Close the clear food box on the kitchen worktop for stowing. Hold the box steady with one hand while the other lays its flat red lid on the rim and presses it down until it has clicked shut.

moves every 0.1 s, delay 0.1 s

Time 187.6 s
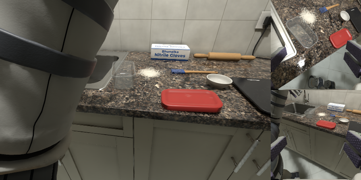C531 R552510230469529590594499533120e575533124 L472511343559573534574468441120e495477288

hold
R499496499 L499496499e496493494
R497487498501500499500e497488498 L497487498501500499500e490482487
R496477497501500498500e494477496 L496477497501500498500e484470479
R497473498e492470495 L497472498e480463474
R500475500e490468493 L499475500e478462471
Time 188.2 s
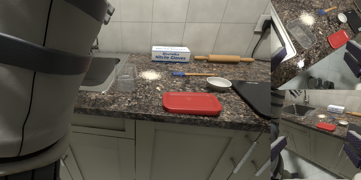C531 R553509231469529591594497533120e577534125 L474510344560572535573467441120e494476285

R503484502e491473494 L502484501500500501500e480469474
R505495503499501502500e494485496 L505495503499500502500e490483484
R505503503 L505502503e499496494
Le502501499
R500500500 L500500500
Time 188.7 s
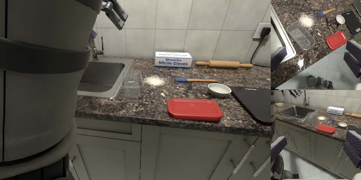C531 R560512236469529590594500533120e578531127 L480513349559573534574468441120e492472280

hold
hold
L502505506502503501460e503503510
L502510513503507501460e504506522
L502517522505511501460e503510535
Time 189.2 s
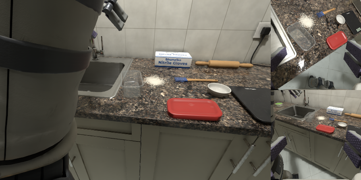C531 R559512236469529591595499532120e578532127 L481514350560573534573469439120e492473281

L503522528506514501500e498511539
L504525531507516501460
L504525532508517501460
L503525533509517501474
L504526533509517501500
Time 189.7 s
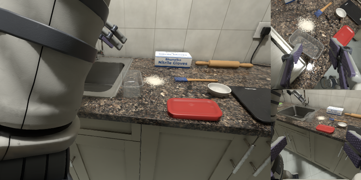C531 R559512236469529591595499532120e578532127 L482525364566571524555477419050e490477298

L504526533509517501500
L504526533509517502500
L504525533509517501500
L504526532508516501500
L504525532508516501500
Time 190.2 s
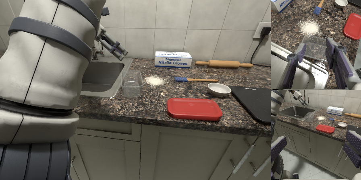C531 R559512236469529591595499532120e578532127 L484538380570570513528490405046e481485315

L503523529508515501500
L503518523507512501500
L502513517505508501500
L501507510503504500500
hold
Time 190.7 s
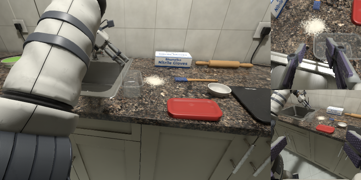C531 R559512236469529591595499532120e578532127 L486547392570571504507499400046e473497328

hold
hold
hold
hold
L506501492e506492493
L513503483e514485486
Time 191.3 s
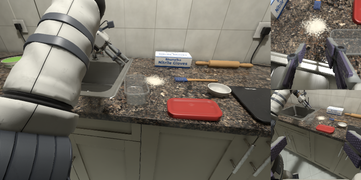C531 R559512236469529591595499533120e578532127 L486547392571571505507500400046e473498328

L521506473
L525511470
L524523477
L520532488
L515532497
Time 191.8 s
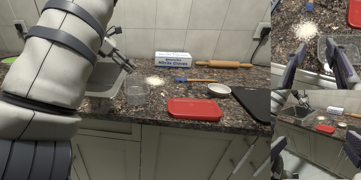C531 R559512236469529591595499533120e579532127 L495552382571570506508501400046e483491321

L509524500
L505512500
hold
hold
hold
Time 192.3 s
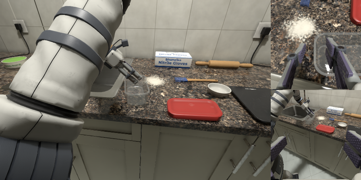C531 R559512236469529591595499533120e579532127 L500562381571571505507500400046e486494322

L499500500500500500460
L500500500500500500460
L500500500500500500460
L500500500500500500460
L500500500500500500472
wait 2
